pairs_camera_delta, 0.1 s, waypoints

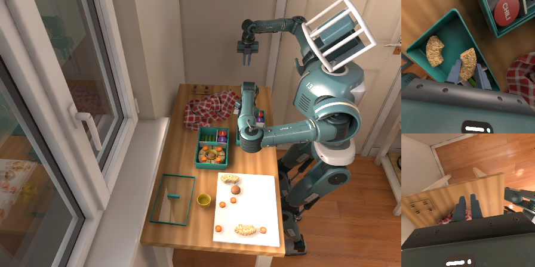R 251 -387 1746, 3 71 70, 99 5 -10, 13. L 214 -44 1534, 3 72 69, -63 -53 57, 32. Base. Camera 1099, -3 -72 -70

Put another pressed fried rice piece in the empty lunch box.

R: position x=+0 y=+0 z=+0 | L: position x=+0 y=+8 z=+7 rotation rx=-0.2 ry=-0.8 rz=-0.3 grip=-2 | base forward=-1 left=+0 turn_left=+0.0
